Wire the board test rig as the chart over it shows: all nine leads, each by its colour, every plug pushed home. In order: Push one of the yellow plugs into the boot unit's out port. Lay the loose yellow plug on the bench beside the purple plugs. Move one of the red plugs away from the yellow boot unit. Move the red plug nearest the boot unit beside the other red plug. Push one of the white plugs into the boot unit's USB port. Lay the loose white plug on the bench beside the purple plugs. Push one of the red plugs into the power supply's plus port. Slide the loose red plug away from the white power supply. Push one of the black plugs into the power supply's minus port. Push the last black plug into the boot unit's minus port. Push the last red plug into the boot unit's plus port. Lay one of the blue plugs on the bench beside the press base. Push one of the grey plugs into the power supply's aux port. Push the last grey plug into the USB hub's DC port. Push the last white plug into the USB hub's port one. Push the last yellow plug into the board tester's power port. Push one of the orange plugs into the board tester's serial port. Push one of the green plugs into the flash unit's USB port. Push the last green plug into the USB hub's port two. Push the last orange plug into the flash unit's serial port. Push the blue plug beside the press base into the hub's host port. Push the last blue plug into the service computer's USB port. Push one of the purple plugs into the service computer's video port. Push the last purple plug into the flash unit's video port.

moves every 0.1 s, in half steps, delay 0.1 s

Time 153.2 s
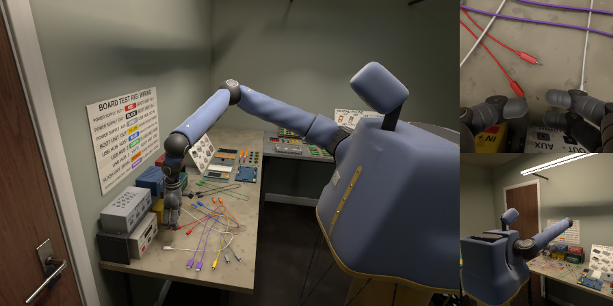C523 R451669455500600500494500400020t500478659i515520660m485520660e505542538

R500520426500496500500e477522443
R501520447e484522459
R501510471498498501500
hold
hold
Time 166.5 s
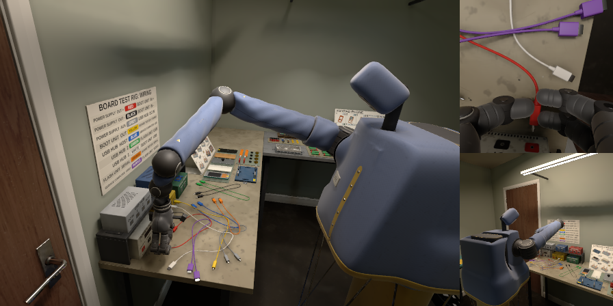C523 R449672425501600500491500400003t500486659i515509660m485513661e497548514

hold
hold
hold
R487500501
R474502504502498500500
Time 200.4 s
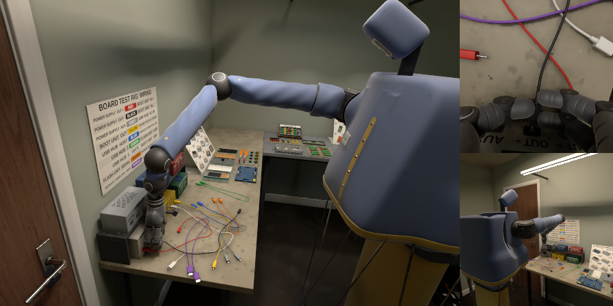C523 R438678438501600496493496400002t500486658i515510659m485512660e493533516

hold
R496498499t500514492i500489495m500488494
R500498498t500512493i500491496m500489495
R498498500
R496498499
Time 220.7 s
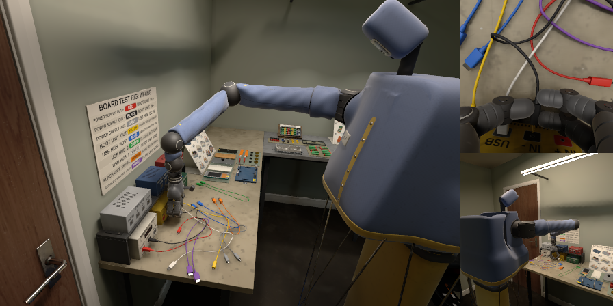C523 R448677484502600506490506401003t500486658i515510659m485512660e506546558

R492504500
R494502500
R494502499
R494500499
R496498499
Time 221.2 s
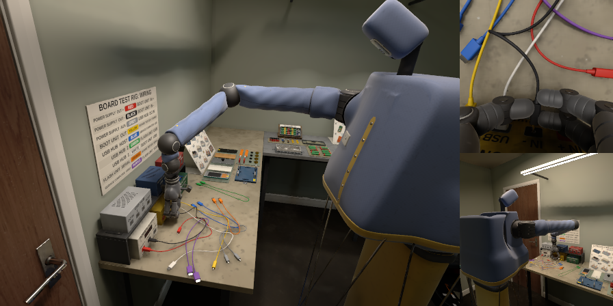C523 R445678484503600506489506401003t500486658i515510659m485512660e506547556

R496496499
R496496499t500516490m500485492
hold
hold
hold
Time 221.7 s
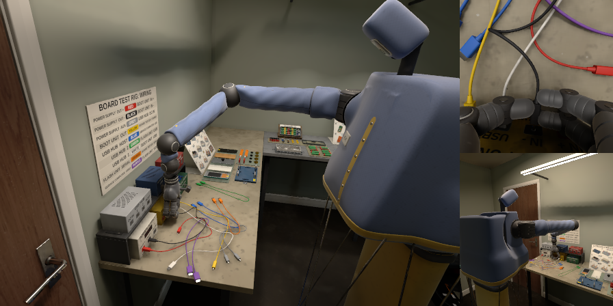C523 R445678485503600506489506401003t500486658i515510659m485513661e505548556

R496494499
R494492500501500504500
R492492500
R492494500501500504500
R492494500501500504500
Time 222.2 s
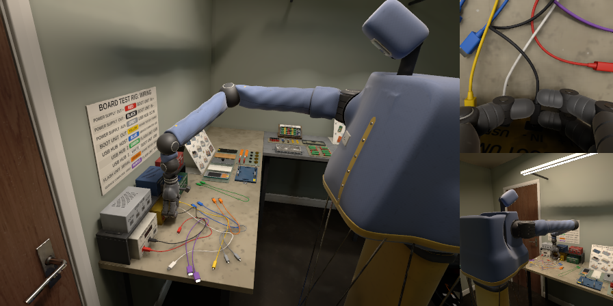C523 R443678485501600506489506401003t500486658i515510659m485513661e505547556

R489494501
R487494501499500504500
R487494501
hold
hold
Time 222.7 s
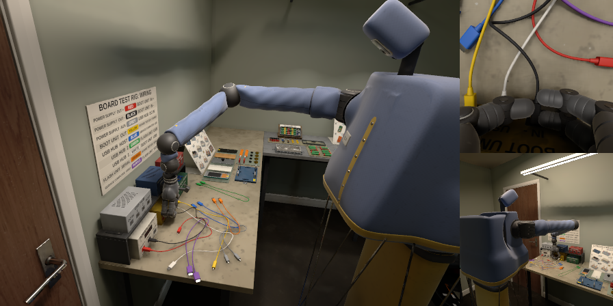C523 R442678485499600506489506401003t500486658i515510659m485513661e505548556

hold
hold
R499494498
R503496497
R505496497
hold
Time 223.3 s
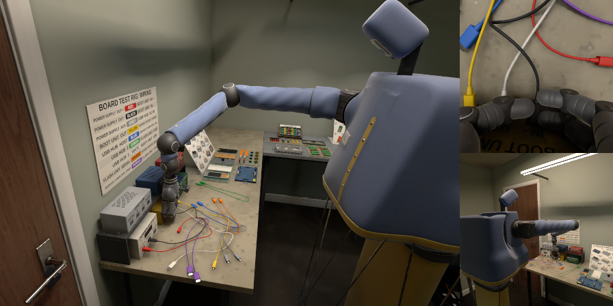C523 R442678485499600506489506401003t500486658i515510659m485513661e505548556

hold
R500496498
Rt500517489i500487493m500484490e496496493
Rt500512492i500492495m500489493
Rt500502497i500501499m500498497
Rt500495500i500507501m500504499
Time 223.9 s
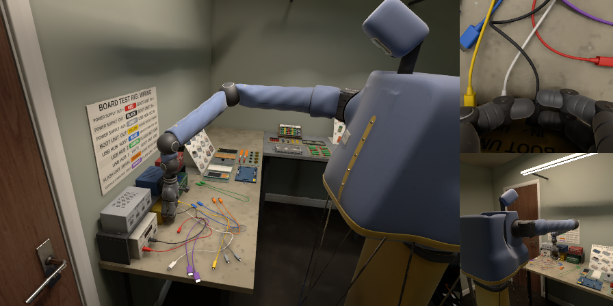C523 R442678485499600506489506401003t500486658i515510659m485513661e505546556

R500496500500500500500t500494500i500508501m500505499
Rt500494501i500508502m500505499
Rt500497501i500504501
Ri500501500m500503500
R501494496
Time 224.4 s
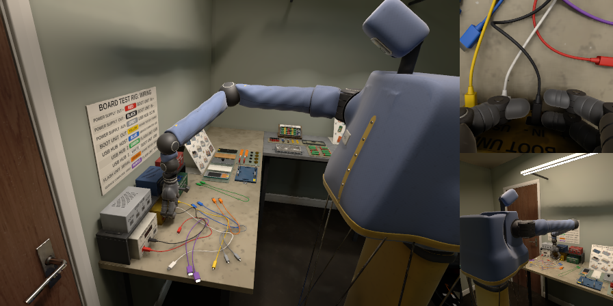C523 R442678485499600506490506401016t500480658i515519660m485518660e505546556

R505486497
R511474497
R524462496494506499500t500501500
R533458494488510499500m500499500
R523472498490506500500
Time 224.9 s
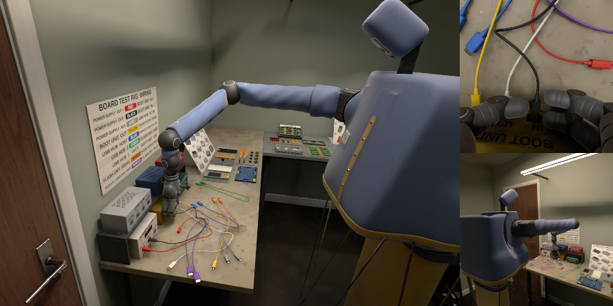C523 R444673485499600504488504401017t500480659i515518660m485520660e507544559

R509488498496502499500
hold
hold
hold
hold
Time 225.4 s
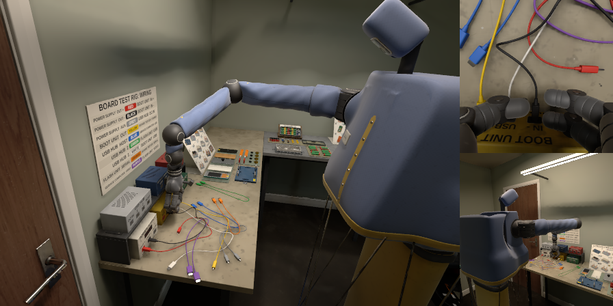C523 R447670484500600500485500401016t500480659i515518660m485519660e509544563

R506496500
hold
hold
hold
R529494491500490500500
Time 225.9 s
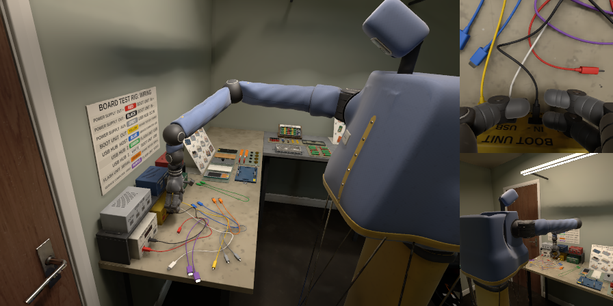C523 R447670484500600500485500401016t500480659i515518660m485519660e509544564

R554492483500478500500
R546494474500456500500
R526500469500434500500e491484479
R510504468500424498500
R504504468502422499500
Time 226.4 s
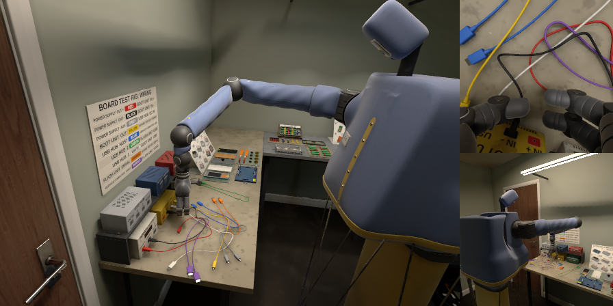C523 R456670479500600500526500403016t500480659i515518660m485519660e509541564

R500502469500424500500
R501506471500424500500e485486471
R501504471500424500500e484482467
R500504469500424500500e483484463
R499508465500426500500e484490465
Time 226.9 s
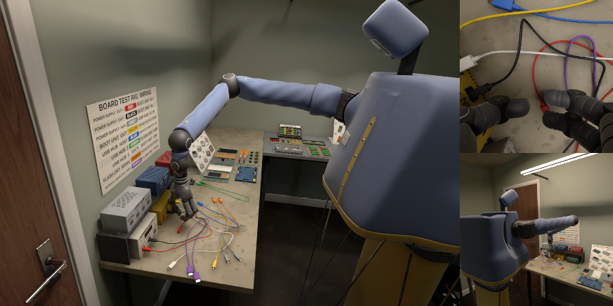C523 R456672472500600500580500440016t500480659i515518660m485519660e505536555

R497506462500434502500e483492461
R500504475500460502500
hold
R502496500500498500500
R502496500
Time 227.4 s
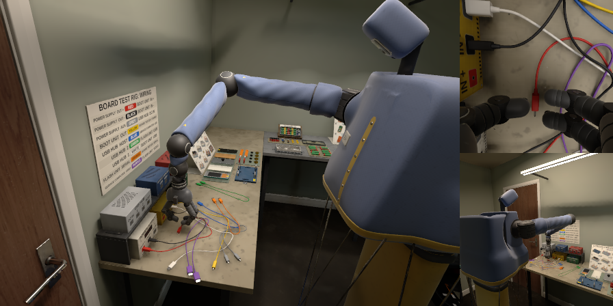C523 R455674465500600500599500484016t500480659i515518660m485519660e502533547

hold
hold
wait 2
R501498496
hold
hold
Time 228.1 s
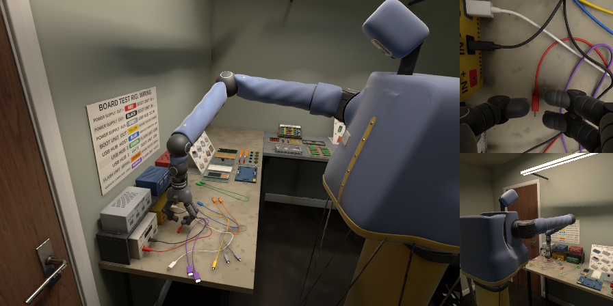C523 R455674465500600500599500484016t500480659i515518660m485519660e502533547

hold
R501510494500498500500
R502524490500496500500
R502530492
R501528496
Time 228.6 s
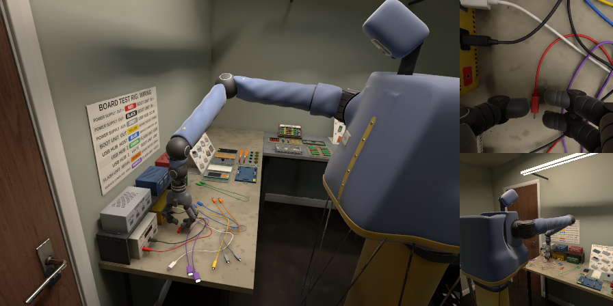C523 R455677464501600500599499485016t500480659i515518660m485519660e501535546

R502522499
R502516499
R503512497
R503508497
hold
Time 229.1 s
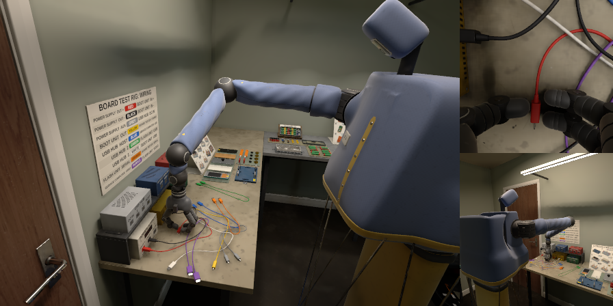C523 R455683464500600500599500485016t500480659i515518660m485519660e500540545

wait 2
Rt500505499i500495500m500496500
hold
Rt500504500i500495500m500496500
Rt500503500i500495500m500495500
Rt500498500i500495500m500500501
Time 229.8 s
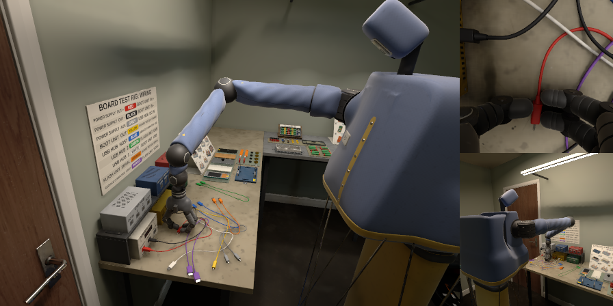C523 R455684464500600500599500485009t500484658i515515660m485516660e500540545

R502498499i500495500m500501500
Rt500503498i500498499m500497499
hold
hold
Ri500499499
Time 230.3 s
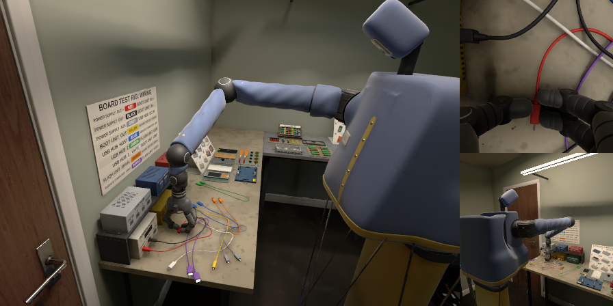C523 R455684464500600500599500485005t500484658i515510660m485514660e500540545

R502492499t500503499
R502484499
R502476499t500503499i500498499
R502472499
R500468498t500504498i500497499m500496498e500480498
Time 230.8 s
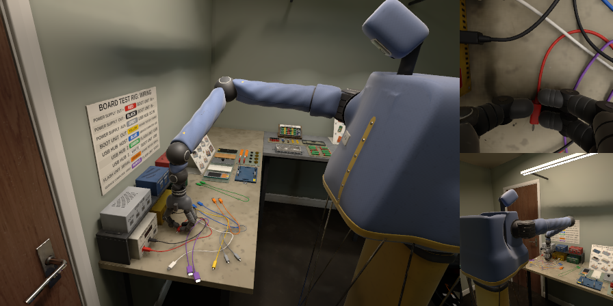C523 R455682464500600500599500485005t500485658i515511660m485514660e501539546

R501466496
R501472496t500505497i500496498m500495498
hold
Rt500506497
Rt500507496i500495497m500495497
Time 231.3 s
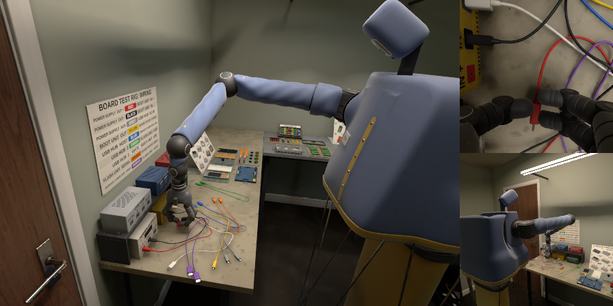C523 R455675464500600500599500485004t500485658i515511660m485513660e501534546

hold
R504492501501514502500t500508496i500494497m500494497
R509484504501542502500
R513480507501560502500
R513484507501564502500t500509495i500492496m500492497e506512516
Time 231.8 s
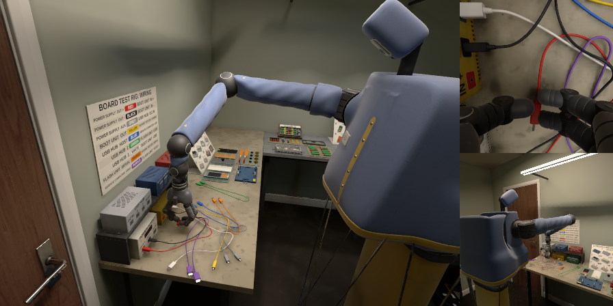C523 R456673464499600500596501471004t500486659i515511660m485513660e502535548

R511488507504564501500e502512507
R506488508504564501500t500510494m500491496e502518507
R506490510504564501500e503518511
R503494511504566501500t500511493i500491495e502514509
R501498511504566501500e500516502
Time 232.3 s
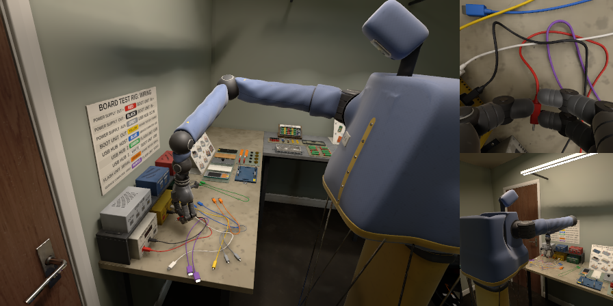C523 R458670467499600504560504420004t500486659i515510660m485513660e503538552

R499502512504564499500t500512492i500490494m500490495
R495504511504564499500
R491508510504564499500e494508490
R482514508504550501500t500514491m500489494e490492481
R472520505502526500500e490504481
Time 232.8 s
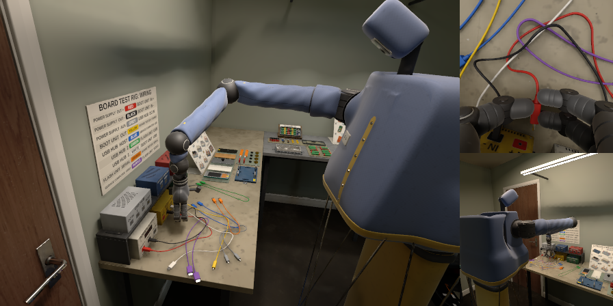C523 R456672471502600507501507400004t500486659i515510660m485513660e503541551

R474518506500510500500i500489493e491512487
R487508503
Rt500515490i500488493m500488494
hold
R503496497t500516489i500487492m500487493
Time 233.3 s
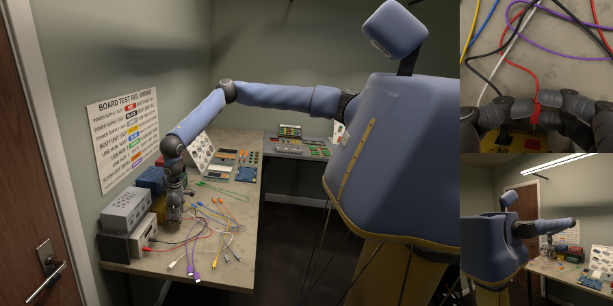C523 R451676473503600507489507401003t500486659i515510660m485513660e502542548

hold
hold
R488498499500502502500t500517488i500486491m500486492
R475500502500504502500
R475502502
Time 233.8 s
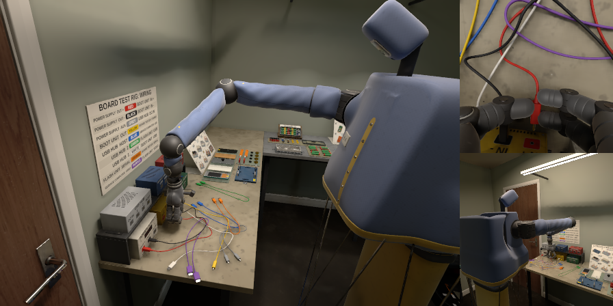C523 R450676472502600507488507401003t500486659i515510660m485513660e502542548

R481504501
R485504500
R490504500
R494502500
R496502501
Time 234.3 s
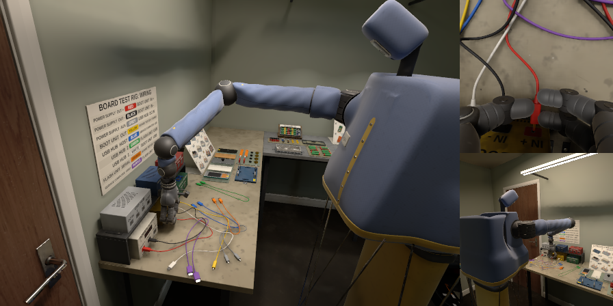C523 R444677473503600507487507401003t500486659i515510660m485513660e501544546

R494500499
R494498499
R496496499
hold
R499496498
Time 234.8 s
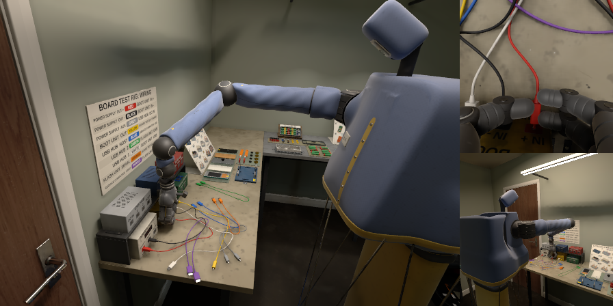C523 R443678474502600507487507401003t500486659i515510660m485513660e500544545

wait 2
R496494499500500502500
R492494500
R490494500501500504500
R492494498
R492494500501500504500
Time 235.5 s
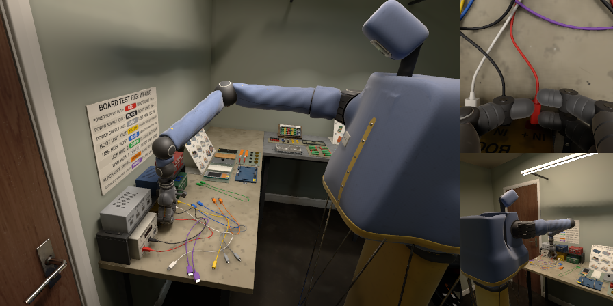C523 R442678474502600506487507401003t500486659i515510660m485513660e500544545

R488494499
R486494499
R485494500
hold
hold
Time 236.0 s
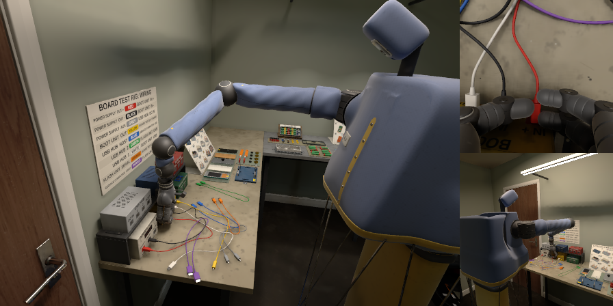C523 R440678474499600507487507401003t500486659i515510660m485513660e500544545

R499496498
R503496497
hold
R503496497
hold
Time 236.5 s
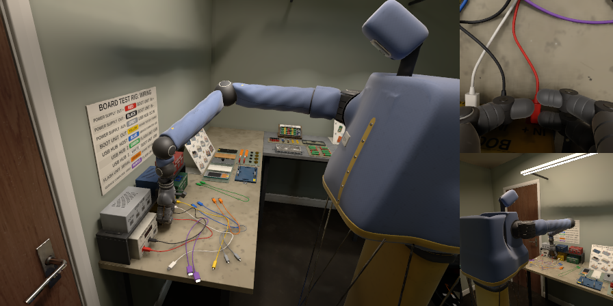C523 R440678474499600507487507401003t500486659i515510660m485513660e500544545

hold
R500496498
R499496498t500517489i500487492m500485492
Rt500512492i500492495m500490494
Rt500503497i500501498m500498498
Rt500495500i500507500m500505500
Rt500494500i500509500m500506500
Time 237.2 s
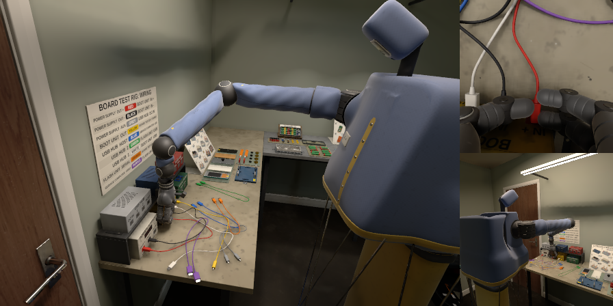C523 R440678474499600507487507401003t500486659i515510660m485513660e500544545

Rt500494500m500506500
Rt500497500i500503501m500505500
Rt500499500m500504500
R500494498t500501500
R503484497m500503501e497490497
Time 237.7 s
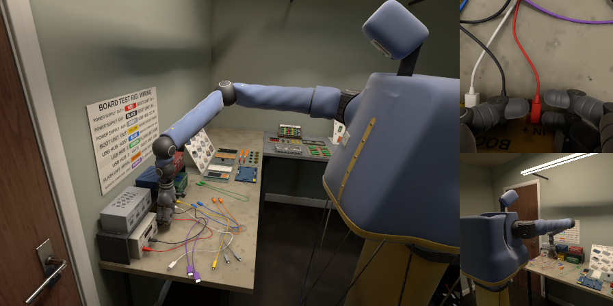C523 R440678474499600507487507401016t500480658i515518660m485518660e500544545

R509472496498502500500
R524462496492504498500m500501501
R534460496488504497500m500499500
R523470498490502500500m500498500
R509488498496502499500
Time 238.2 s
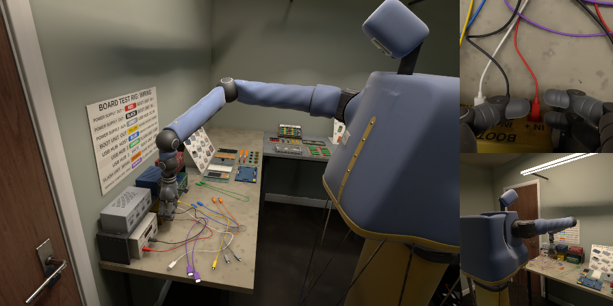C523 R444671473500600502486502401017t500481658i515518660m485521660e503540552

Rm500498500
hold
R509496498t500498500i500502500m500501500
R537494501500502500500
R564492508500506500500
